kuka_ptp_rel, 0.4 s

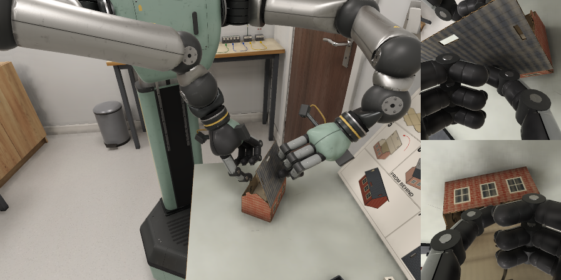R joints 102 22 -111 118 -51 -15 59, 483 33 72, 28 33 -90, -56 82 13, 0, tips 0 0 145, 23 11 108, 0 11 108, -23 11 108. L joints 83 39 -90 79 -68 41 58, 537 94 95, -29 -68 -67, -32 73 -60, 0, tips 0 -1 144, 23 -11 108, 0 -11 108, -23 -11 108. Torso joints 676. Base. Camera 884 -207 470, -79 30 -54, 40 92 -7

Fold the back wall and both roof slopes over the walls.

R: PTP_REL {A1 -4.06, A2 6.90, A3 -3.88, A4 7.61, A5 13.27, A6 -16.94, A7 -12.63}
R: GRIP(1.0)
L: PTP_REL {A1 10.14, A2 -8.07, A3 -11.82, A4 1.52, A5 -2.64, A6 -4.26, A7 -25.60}
L: SET_thumb({thumb_x 0.0, thumb_y 1.0, thumb_z 0.7})
SET_torso({t1 1.1})
